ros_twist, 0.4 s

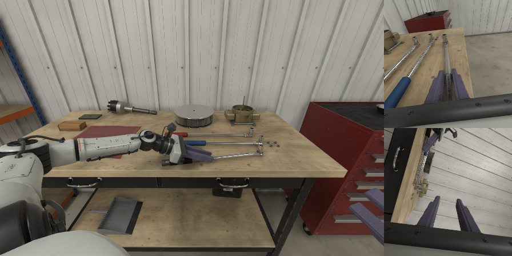R 502 -27 162, 48 86 17, -23 -6 97, 44. L 552 385 21, 75 -53 -40, -58 -82 0, 21. Camera 135 65 419, 63 63 -45, 71 -71 0

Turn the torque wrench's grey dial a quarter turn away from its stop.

right_twist: {linear: {x: 0.000, y: 0.000, z: 0.000}, angular: {x: 0.00, y: 0.00, z: 0.00}}
right_gripper: {position: 0.044}
left_twist: {linear: {x: 0.001, y: 0.000, z: 0.002}, angular: {x: 0.00, y: 0.00, z: 0.00}}
left_gripper: {position: 0.036}
